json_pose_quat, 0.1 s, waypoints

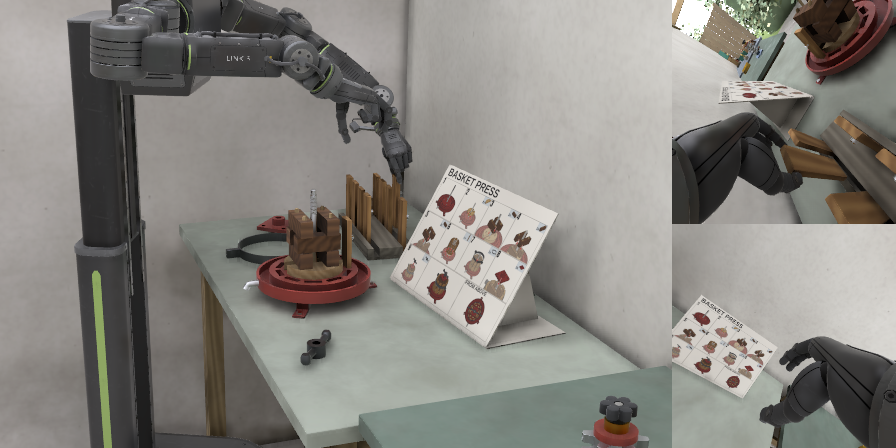R 492 -329 450, 20 19 -96, 89 38 26, 59, tips 12 4 105, 20 75 105, 6 75 106, -9 34 55, -18 33 50. L 524 344 184, 21 7 -98, -32 95 0, 20, tips 13 -16 104, 13 -62 105, 5 -36 55, -8 -34 50, -18 -33 45. Base. Camera 625 -2110 847, -10 95 -31, 99 11 1
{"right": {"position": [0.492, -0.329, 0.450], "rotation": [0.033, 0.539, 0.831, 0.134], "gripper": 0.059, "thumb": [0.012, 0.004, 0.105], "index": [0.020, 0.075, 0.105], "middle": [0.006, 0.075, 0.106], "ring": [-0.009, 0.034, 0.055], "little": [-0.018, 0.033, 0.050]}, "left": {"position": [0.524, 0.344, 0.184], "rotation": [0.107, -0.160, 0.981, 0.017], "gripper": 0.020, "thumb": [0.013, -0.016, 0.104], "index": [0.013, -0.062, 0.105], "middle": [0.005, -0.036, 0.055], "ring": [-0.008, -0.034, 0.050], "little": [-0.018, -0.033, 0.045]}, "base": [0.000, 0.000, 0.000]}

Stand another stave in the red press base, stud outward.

{"right": {"rotation": [0.030, 0.536, 0.833, 0.131], "little": [-0.018, 0.033, 0.049]}, "left": {"position": [0.493, 0.308, 0.287], "rotation": [0.105, -0.051, 0.993, 0.005], "gripper": 0.006, "thumb": [0.014, -0.030, 0.101], "index": [0.014, -0.049, 0.102], "middle": [0.005, -0.036, 0.054], "ring": [-0.008, -0.034, 0.049], "little": [-0.017, -0.034, 0.044]}}
